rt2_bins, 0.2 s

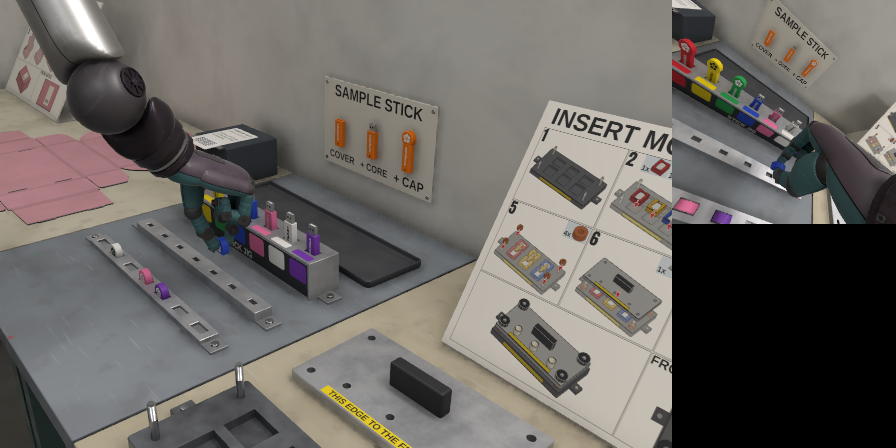R 506 -71 81, 5 0 -100, 100 -8 5, 0, tips 15 35 124, 16 55 125, 7 44 65, -10 40 58, -21 40 53. Base. Camera 145 -735 447, 58 70 -42, 78 -63 1

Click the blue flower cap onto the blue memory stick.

0 156 151 141 128 128 128 255 128 128 128 128 128 128 128 128 128 128 128 128 128 128 128 128 128 128
